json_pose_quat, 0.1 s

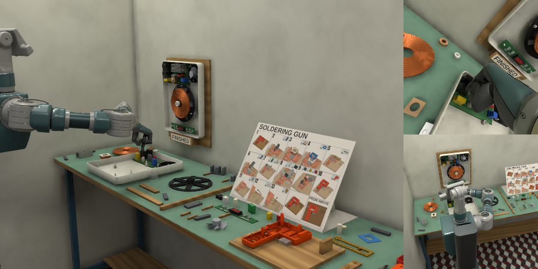R 647 -3 65, 1 1 -100, 100 0 1, 0, tips 21 44 81, 17 47 124, 6 43 75, -10 40 66, -22 39 60. Base. Camera -444 -1816 605, 61 76 -22, 78 -63 -1
{"arm": {"position": [0.647, -0.003, 0.065], "rotation": [0.001, 0.707, 0.707, 0.007], "gripper": 0.000, "thumb": [0.021, 0.044, 0.081], "index": [0.017, 0.047, 0.124], "middle": [0.006, 0.043, 0.075], "ring": [-0.010, 0.040, 0.066], "little": [-0.022, 0.039, 0.060]}, "base": [0.000, 0.000, 0.000]}

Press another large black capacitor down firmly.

{"arm": {"position": [0.626, -0.003, 0.071], "rotation": [0.002, 0.707, 0.708, 0.006], "index": [0.016, 0.054, 0.126], "middle": [0.006, 0.044, 0.075], "ring": [-0.010, 0.040, 0.067]}}
